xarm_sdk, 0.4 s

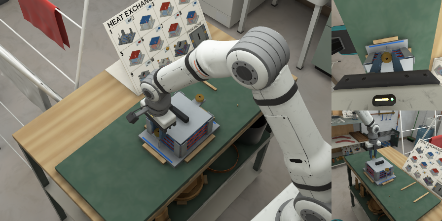R 553 95 976, 1 0 -100, 100 0 1, 27. Base. Camera -12 539 2047, 46 -38 -80, -65 -76 -1
arm.set_servo_cartesian([553.1, 95.3, 976.2, 179.6, 0.3, 89.8])
arm.set_gripper_position(208)
base.move(0.0, 0.0, 0.0)

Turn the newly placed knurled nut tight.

arm.set_servo_cartesian([553.3, 96.6, 976.0, 179.6, -0.3, 35.9])
arm.set_gripper_position(105)
base.move(0.2, 0.0, 0.0)
